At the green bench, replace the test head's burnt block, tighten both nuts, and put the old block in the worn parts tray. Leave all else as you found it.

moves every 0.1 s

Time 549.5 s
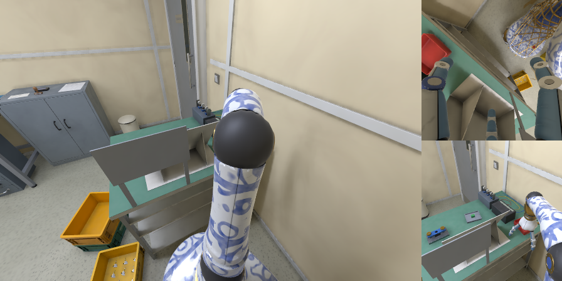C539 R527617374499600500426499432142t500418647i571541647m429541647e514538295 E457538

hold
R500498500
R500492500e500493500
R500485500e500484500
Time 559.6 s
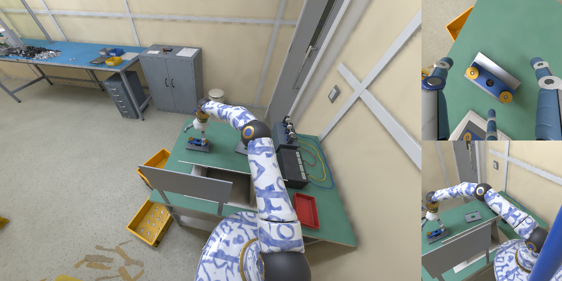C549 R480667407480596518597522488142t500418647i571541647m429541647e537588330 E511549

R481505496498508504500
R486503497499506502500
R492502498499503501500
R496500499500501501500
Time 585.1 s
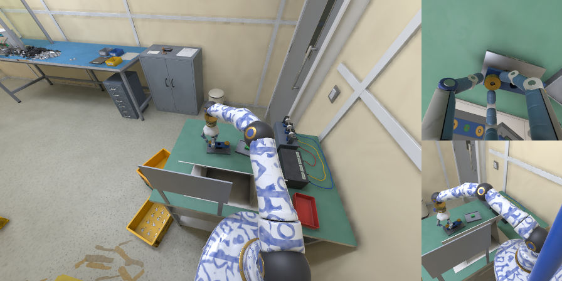C549 R501675397501600499593499464035t500474646i523512646m478512646e540589330 E511549

R500499499500520500500t500499500
R500500500500511500500
hold
hold
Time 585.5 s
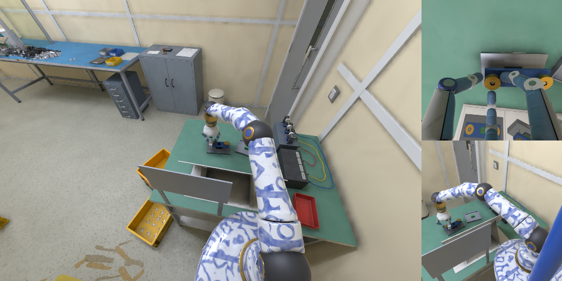C549 R501675398501600499584499445037t500473646i523513646m477513646e539588330 E511549

hold
R500500500500499500500t500504500i496498500m504498500
R500500500500498500500
R500500500500496500500t500504500i496498500m504498500
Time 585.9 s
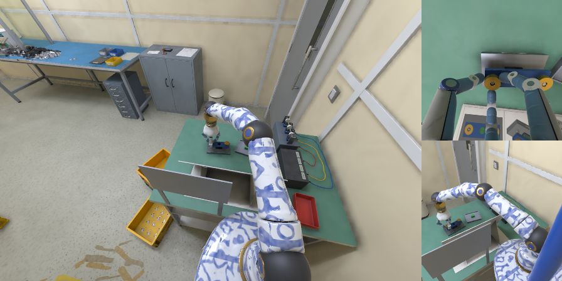C549 R501675398501600499585499447031t500477646i521512647m480511646e539588330 E511549

R500500500500493500500t500504500i500501500m504498500
R500500500500487500500t500504500m504498500
R500500500500480500500t500504500m504498500
R500499500500471500500t500499500m502499500e507505502
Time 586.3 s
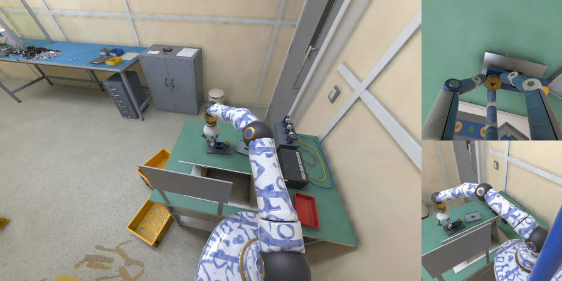C549 R501675398501600499595499469027t500480647i521513647m483509647e540589330 E511549

R501499500500462500500t500504498i494496498m505497497
R501500501500453500500t500508496i488492495m511494494
R500500500500446500500t500513495i483490492m517491491
R499500500500443501500t500512495
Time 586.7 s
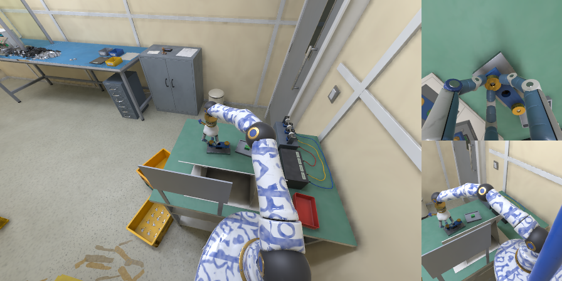C549 R502675397501600500592499540023t500482646i518513646m483508646e542591331 E511549

R499500500500443500500i486489492e507508502
R499500500500443500500m517493491
R499500500500443500500
R499500500500443500500i487488493
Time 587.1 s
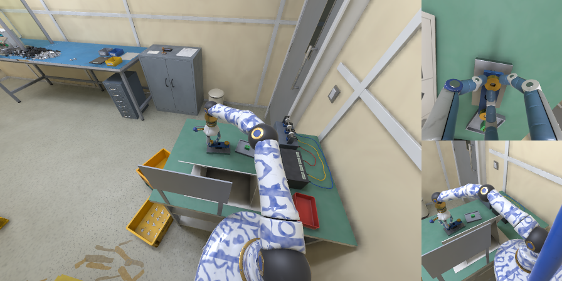C549 R503674398501600501531499595023t500482646i518513646m483508646e545593332 E511549

R498500500500443500500e506508502
R498500500499443500500
R498500499499442500500
R497500499500442500500
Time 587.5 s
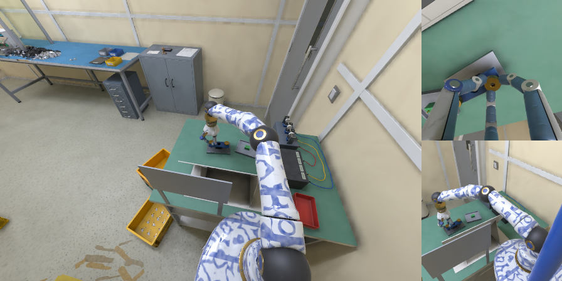C549 R503675398500600501449499586023t500482646i518512646m483508646e547596332 E511549

R497500499500443501500i488488493m517494492
R497500499499443500500e503509501
R497500498499443500500m519495491
R498500498500443500500
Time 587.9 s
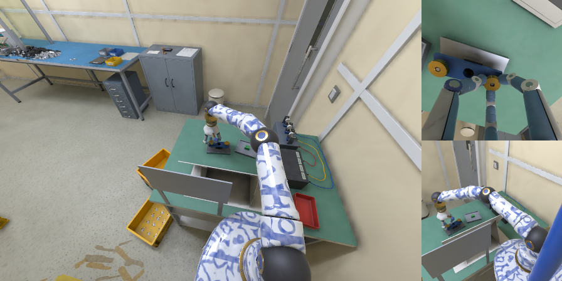C549 R503675399500600500402500518023t500481646i518511646m483507646e548599333 E511549

R498500498500443500500
R498501497500442500500e504506501
R498501497499442500500
R499500497499443500500
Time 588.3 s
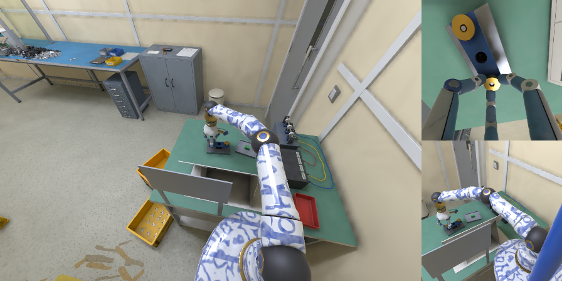C549 R502675399500600500422500438023t500480646i518511646m484507646e549601333 E511549

R499500497500443500500e504505501
R500500497500443500500i488491493m517496492
R500500497500443500500
R500500497500443500500e503506502
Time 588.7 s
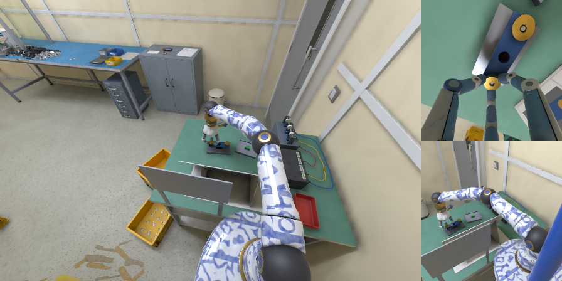C549 R501674399500600500495500400023t500480646i519510646m485508646e551602333 E511549

R500500498499447500500
R501500498499467500500t499513494i486492493m514495493
R501500498500488500500
hold
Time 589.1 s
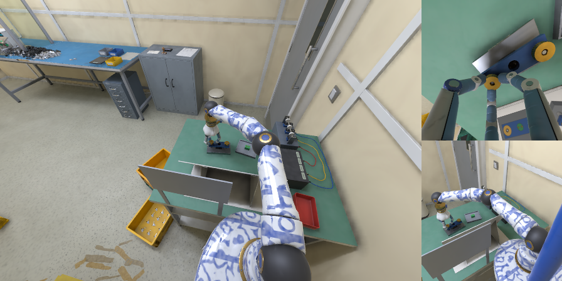C549 R501674398500600500535500406023t500480646i520510646m485508646e551604334 E511549

R501500499
Rt500510496i489494495m510495495
R501500499500503500500t500503499i496498499m504498499
R501500499500508500500t500499500i501500500m499500500
R501500499499518500500t500499500m499501500
